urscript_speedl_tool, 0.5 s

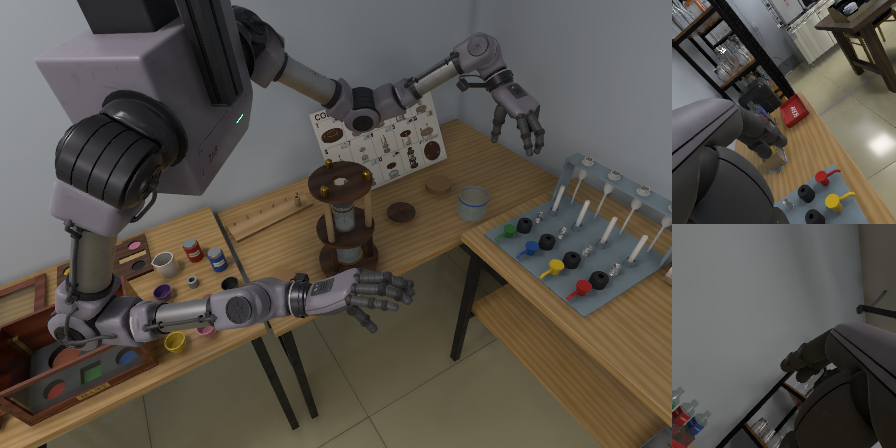R 34 586 397, 83 49 -26, 53 -84 9, 96, tips 15 -12 123, 26 105 124, 5 106 125, -16 106 122, -40 102 103. L 375 559 825, 11 97 -21, -45 24 86, 96, tips 15 12 123, 26 -106 124, 5 -107 125, -11 -40 66, -27 -37 59. Base. Camera 925, -7 69 72, 100 10 0

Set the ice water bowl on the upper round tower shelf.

speedl(in_tool([0.000, 0.000, 0.000, 0.00, 0.00, 0.00]), a=5) # right
rq_move(0) # right
set_thumb([0.000, 0.000, 0.000]) # right
set_index([0.000, 0.000, 0.000]) # right
set_middle([0.000, 0.000, 0.000]) # right
set_ring([0.000, 0.000, 0.000]) # right
set_little([0.000, 0.000, 0.000]) # right
speedl(in_tool([-0.023, 0.077, 0.078, -0.08, -0.04, -0.35]), a=5) # left
rq_move(0) # left
set_thumb([0.000, 0.000, 0.000]) # left
set_index([0.000, 0.000, 0.000]) # left
set_middle([0.000, 0.000, 0.000]) # left
set_ring([0.000, 0.000, 0.000]) # left
set_little([0.000, 0.000, 0.000]) # left
set_base([0.001, 0.000, 0.000])
